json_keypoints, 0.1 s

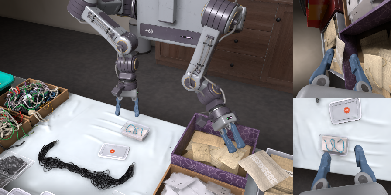R 375 -32 88, 29 11 -95, 34 -94 0, 55. L 410 358 116, 53 66 -53, -33 -41 -85, 36. Base. Camera 1078 405 714, -74 -38 -56, -45 89 -1
{"right": {"points": [340.0, -45.3, 201.6, 362.6, 2.9, 87.7, 388.2, -67.5, 87.7]}, "left": {"points": [346.4, 278.3, 179.5, 400.7, 346.0, 92.0, 419.4, 369.1, 139.5]}, "base": [0.0, 0.0, 0.000]}

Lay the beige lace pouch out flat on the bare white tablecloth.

{"right": {"points": [334.6, -101.2, 218.6, 356.2, -45.7, 104.7, 384.7, -133.2, 104.6]}, "left": {"points": [352.6, 286.0, 173.5, 406.9, 353.6, 86.0, 425.7, 376.7, 133.5]}, "base": [-0.1, 0.0, 0.000]}
